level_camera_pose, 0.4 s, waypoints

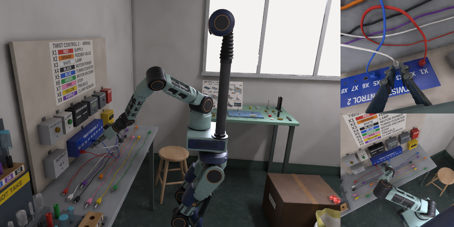R -450 656 1412, -76 64 10, -14 0 -99, 15. Base. Camera 744, 1 30 95, 100 -2 0
R387664603424564510486500401015 B500500500

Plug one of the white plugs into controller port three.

R383663604424564510486500401000
